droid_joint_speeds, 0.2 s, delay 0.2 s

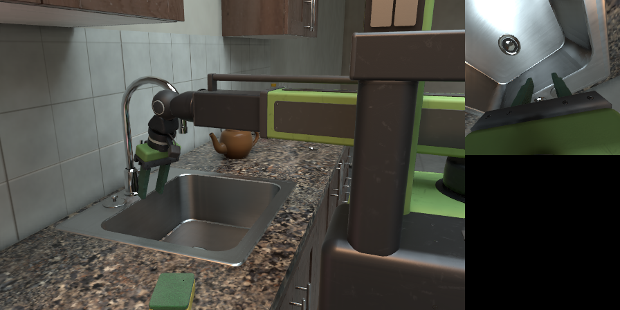R joints -83 147 -3 -70 15, 155 746 230, 9 33 -94, -93 36 3, 46. Torso joints 711. Camera -652 177 597, 89 36 -27, 37 -93 -2

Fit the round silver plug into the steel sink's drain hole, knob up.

[0.02, 0.138, 0.09, 0.19, -0.40, 0.58, 0.002]
